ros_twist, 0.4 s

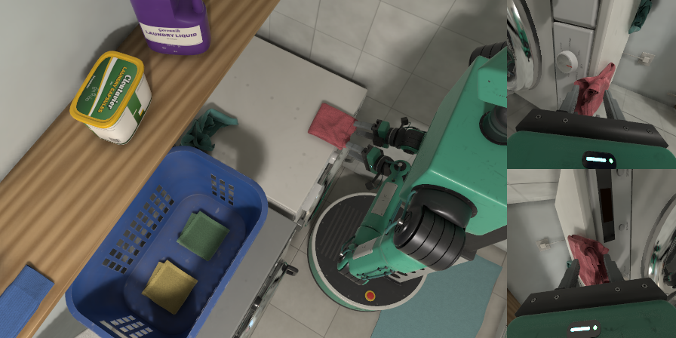R 312 -225 17, 91 -2 -41, -41 0 -91, 47. L 301 -129 19, 89 -20 -40, 41 -1 91, 48. Base. Camera 293 577 1403, 19 -31 -93, -87 -49 -2

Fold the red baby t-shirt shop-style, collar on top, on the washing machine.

right_twist: {linear: {x: 0.021, y: -0.003, z: -0.003}, angular: {x: -0.01, y: 0.01, z: 0.00}}
right_gripper: {position: 0.050}
left_twist: {linear: {x: 0.019, y: -0.003, z: -0.002}, angular: {x: 0.00, y: 0.00, z: 0.02}}
left_gripper: {position: 0.050}
cmd_vel: {linear: {x: 0.000, y: 0.000}, angular: {z: 0.000}}
